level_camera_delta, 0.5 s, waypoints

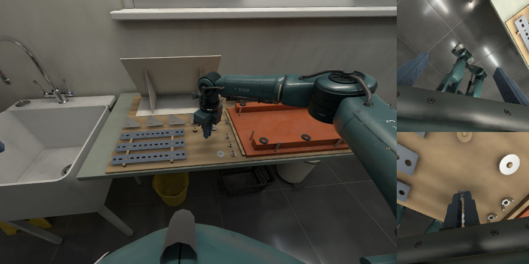R 36 421 443, 0 100 -1, 66 1 75, 6. L -386 193 134, 0 100 1, 73 -1 69, 110. Base. Head -5 43. Camera 482, 0 68 73, 100 0 0

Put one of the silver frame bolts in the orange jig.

R590440490500500500494 L501499500
